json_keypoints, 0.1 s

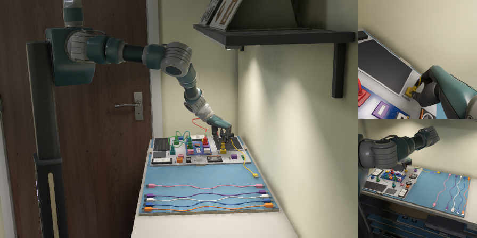R 607 -188 64, 7 -1 -100, 94 -32 7, 2, tips 15 35 124, 16 59 125, 7 45 63, -11 43 56, -22 42 51. Camera -222 -1780 593, 36 91 -23, 93 -37 -3
{"arm": {"points": [598.5, -186.3, 183.7, 597.0, -184.1, 63.2, 617.7, -191.1, 64.9], "thumb": [15.0, 35.2, 123.9], "index": [16.3, 59.2, 125.3], "middle": [6.9, 45.1, 63.1], "ring": [-10.5, 43.1, 55.8], "little": [-22.0, 41.5, 51.0]}}

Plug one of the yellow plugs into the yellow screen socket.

{"arm": {"points": [596.1, -186.6, 173.4, 596.0, -185.6, 53.0, 614.9, -192.0, 54.6], "thumb": [19.2, 68.4, 107.4], "index": [22.3, 26.5, 107.6], "middle": [6.9, 45.1, 62.2], "ring": [-10.3, 42.8, 55.8], "little": [-21.4, 40.9, 51.2]}}
